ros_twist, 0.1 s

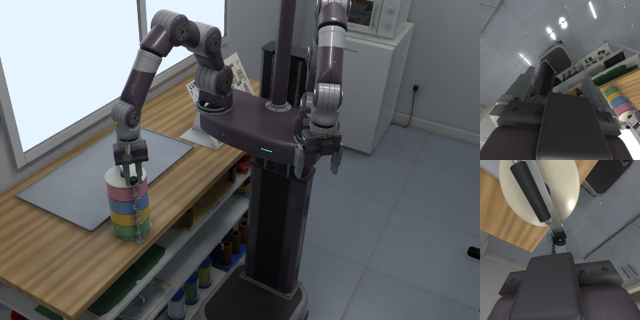R 451 -220 260, 0 1 -100, -75 66 1, 25. L 270 283 387, 1 0 -100, 71 -71 0, 94. Base. Camera 1352 652 1174, -72 -41 -56, -51 86 4

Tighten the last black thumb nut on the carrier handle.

right_twist: {linear: {x: 0.000, y: 0.000, z: 0.000}, angular: {x: 0.00, y: 0.00, z: -0.35}}
right_gripper: {position: 0.017}
left_twist: {linear: {x: 0.000, y: 0.000, z: 0.000}, angular: {x: 0.00, y: 0.00, z: 0.00}}
left_gripper: {position: 0.094}
cmd_vel: {linear: {x: 0.000, y: 0.000}, angular: {z: 0.00}}
